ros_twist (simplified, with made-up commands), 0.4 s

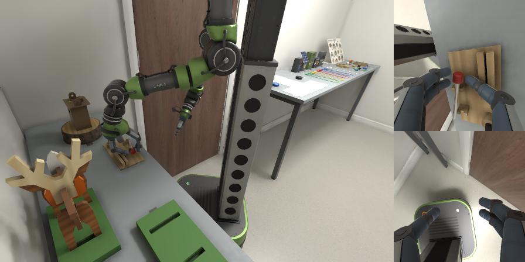R 230 -202 651, 32 5 -95, -7 -99 -7, 70, tips 0 -44 145, 12 43 146, -12 43 146. L 332 275 836, -30 -21 -93, 81 46 -36, 26, tips 0 19 144, 12 -23 147, -12 -23 147. Base. Camera 49 871 1312, 5 -85 -52, -99 -9 5

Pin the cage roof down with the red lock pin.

right_twist: {linear: {x: 0.000, y: 0.000, z: 0.000}, angular: {x: 0.00, y: 0.00, z: 0.00}}
right_gripper: {position: 0.070}
right_thumb: {thumb_x: 0.000, thumb_y: 0.000, thumb_z: 0.000}
right_index: {index_x: 0.000, index_y: 0.000, index_z: 0.000}
right_middle: {middle_x: 0.000, middle_y: 0.000, middle_z: 0.000}
left_twist: {linear: {x: 0.001, y: 0.001, z: -0.001}, angular: {x: 0.00, y: 0.00, z: 0.00}}
left_gripper: {position: 0.014}
left_thumb: {thumb_x: 0.000, thumb_y: -0.017, thumb_z: 0.001}
left_index: {index_x: 0.000, index_y: 0.015, index_z: 0.000}
left_middle: {middle_x: 0.000, middle_y: 0.015, middle_z: 0.000}
cmd_vel: {linear: {x: 0.000, y: 0.000}, angular: {z: 0.000}}
